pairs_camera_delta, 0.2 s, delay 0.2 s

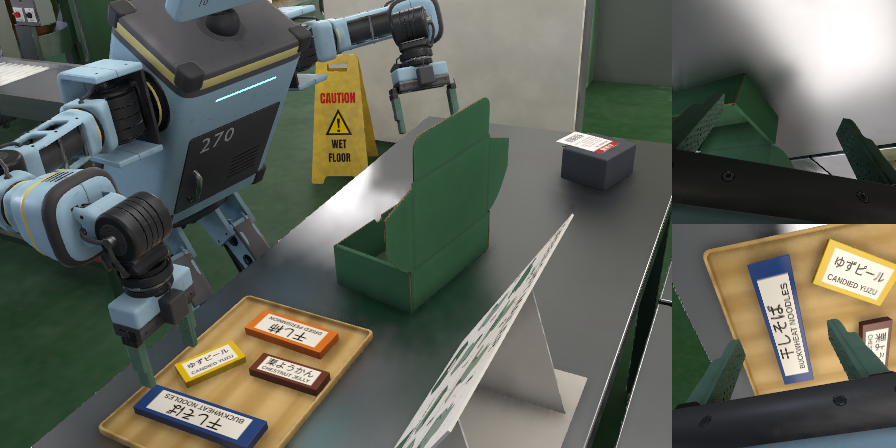R -232 185 961, 9 87 48, 46 -47 76, 81. L 197 -214 1473, 19 98 5, 96 -20 18, 110. Base. Camera 710, -8 -87 -48

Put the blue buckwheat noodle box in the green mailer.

R: position x=+30 y=+55 z=+10 rotation rx=-0.1 ry=+0.0 rz=+0.1 grip=-14 | L: position x=+0 y=+0 z=+0 grip=+1 | base forward=+0 left=+0 turn_left=+0.0
